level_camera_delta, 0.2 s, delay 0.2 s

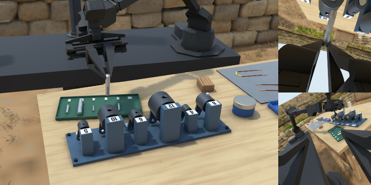R -437 283 878, 99 8 -14, -15 20 -97, 66. L -71 312 665, 34 35 -87, 93 -1 36, 10. Camera 480, 0 48 88, 100 -1 0

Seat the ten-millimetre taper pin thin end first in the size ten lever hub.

R500500500500500500500 L496497490491504497490
